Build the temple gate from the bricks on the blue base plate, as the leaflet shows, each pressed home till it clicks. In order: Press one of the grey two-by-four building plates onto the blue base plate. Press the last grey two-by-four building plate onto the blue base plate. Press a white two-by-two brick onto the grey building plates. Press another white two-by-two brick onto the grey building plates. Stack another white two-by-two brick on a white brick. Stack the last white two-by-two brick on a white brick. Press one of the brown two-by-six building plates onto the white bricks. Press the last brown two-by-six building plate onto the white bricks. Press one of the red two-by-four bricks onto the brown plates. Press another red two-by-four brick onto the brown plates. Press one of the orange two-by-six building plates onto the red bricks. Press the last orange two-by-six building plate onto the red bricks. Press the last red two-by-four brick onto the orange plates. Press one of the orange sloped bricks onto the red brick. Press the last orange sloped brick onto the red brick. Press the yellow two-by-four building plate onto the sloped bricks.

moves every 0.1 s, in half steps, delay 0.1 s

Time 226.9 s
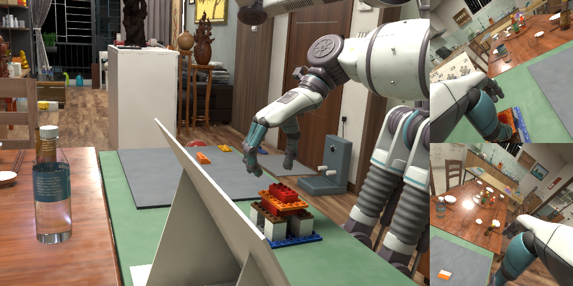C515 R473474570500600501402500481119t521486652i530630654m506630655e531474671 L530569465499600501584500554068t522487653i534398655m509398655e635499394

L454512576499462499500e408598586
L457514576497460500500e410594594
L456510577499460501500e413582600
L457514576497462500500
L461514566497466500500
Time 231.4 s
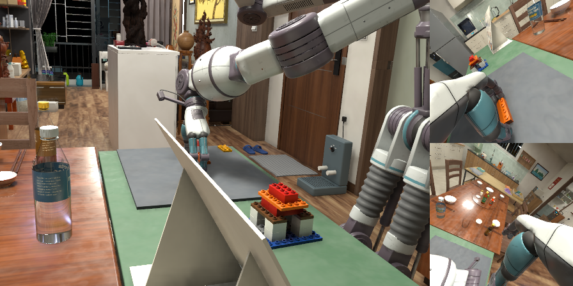C515 R473474570500600501402501481119t521486652i530630654m506630655e531474671 L485595541500600499469501595068t522487653i534398655m509398655e544506487

Lt500497500i500502500m500502500
Lt500493500i500505500m500505500
Li500505500m500505500
Li500505500m500505500
Li500502500m500502499
Lt500486499i499506500m500506499
Lt501476497i499510499m500510498
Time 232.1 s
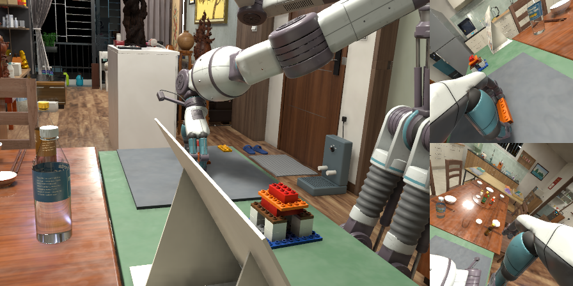C515 R473474570500600501402501481119t521486652i530630654m506630655e531474671 L485595541500600499469501595060t522483653i534402655m509403655e545506487

Lt502474495i499512498m500511497
L500498500t502473495i499515498m500513497
L500490500m500513497e494490497
L500478500i498516498
L500460497500502500500
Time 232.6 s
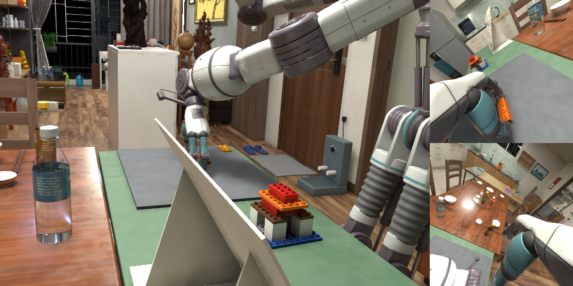C515 R473474570500600501402501481119t521486652i530630654m506630655e531474671 L486594541500600498469502595056t521479653i534402655m509405654e544505487

L503448492500504500500
L514448472500516500500
L526456452499532499500e501466415
L531470441499546499500e503460404
L530480442500554500500e509458404
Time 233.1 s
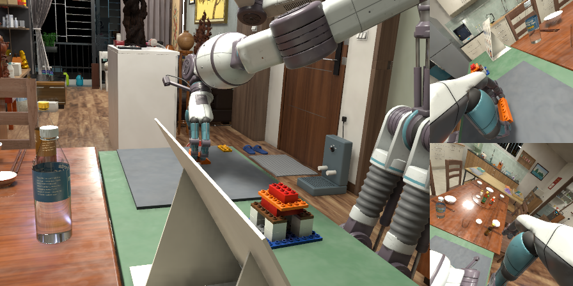C515 R473474570500600501402501481119t521486652i530630654m506630655e531474671 L488583536500600498480502598055t521479653i534402655m509405654e543499475

L530486445501556499500e515458407
L529486446500558497500e518454407
L530488445499558499500t504474495m500511498e522452408
L530490445500558500500e527450408
L530488445501558499500e533446408
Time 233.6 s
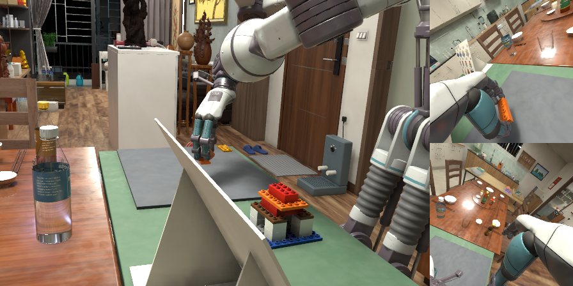C515 R473475570500600501402501481119t521486652i530630654m506630655e531474671 L496579521499600498531502595055t521479653i534402655m509405654e547488450

L530488445501558499500e539446408
L530488445500558500500e544446408
L530488445500558500500e551446410
L529488444501556499500e560446410
L529490444503556500500e568446410
